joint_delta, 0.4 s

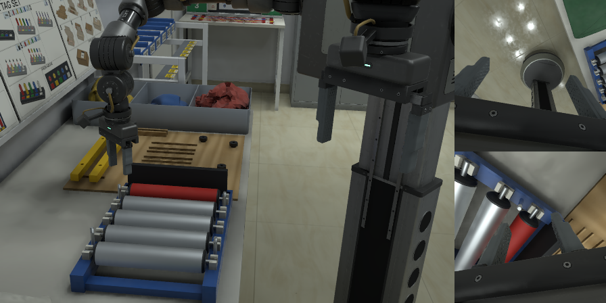R joints 88 56 -118 95 -60 -4 -51, 473 -446 137, 0 0 -100, -1 -100 0, 58. L joints 129 27 -129 91 -72 34 147, 564 287 452, 0 0 -100, 0 -100 0, 110. Torso joints 879. Base. Camera 1097 598 691, -64 -66 -39, -73 68 3

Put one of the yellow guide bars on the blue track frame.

R519611464452520536174499 B500500500
